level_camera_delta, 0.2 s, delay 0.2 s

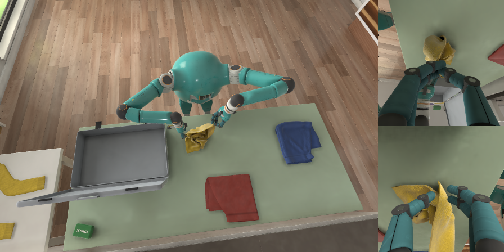R -34 1209 502, 18 98 2, -12 0 99, 23, tips 0 -20 144, 12 20 145, -12 20 145. L 166 1072 506, -39 91 -15, 32 -2 -95, 0, tips 0 3 142, 12 1 142, -12 -10 146. Base. Camera 1269, 0 91 42, 100 0 0

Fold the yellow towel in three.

R505532502500500500506t500496502i500502501m500502501 L500500500t500482490i500509495m500521490 B500500500
